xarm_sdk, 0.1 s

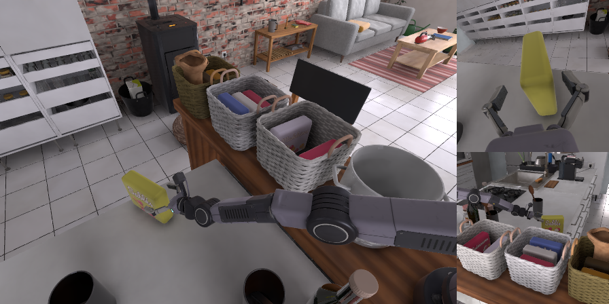R 764 -168 1055, 89 -32 -33, -34 -94 0, 85. Camera 479 195 1624, 14 -71 -69, -98 -18 -1
arm.set_servo_cartesian([764.3, -168.4, 1055.3, -179.9, -70.7, -19.8])
arm.set_gripper_position(789)

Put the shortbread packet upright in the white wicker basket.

arm.set_servo_cartesian([764.1, -168.8, 1053.9, -180.0, -70.8, -19.7])
